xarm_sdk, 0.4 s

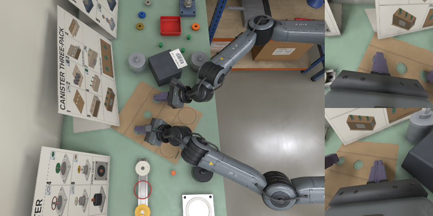R 754 -91 31, 81 -10 -57, -12 -99 0, 0. L 826 50 32, 75 -23 -62, -30 -96 0, 0. Base. Camera 746 269 954, -2 -32 -95, -100 -3 3
right.set_servo_cartesian([753.7, -91.0, 30.6, -179.8, -55.2, -7.3])
right.set_gripper_position(0)
left.set_servo_cartesian([825.5, 50.5, 31.9, 179.9, -52.0, -17.2])
left.set_gripper_position(0)
base.move(0.0, 0.0, 0.0)

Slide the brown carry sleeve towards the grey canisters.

right.set_servo_cartesian([753.7, -90.8, 20.8, -179.7, -55.2, -7.3])
right.set_gripper_position(45)
left.set_servo_cartesian([829.9, 49.9, 20.6, 180.0, -52.0, -17.2])
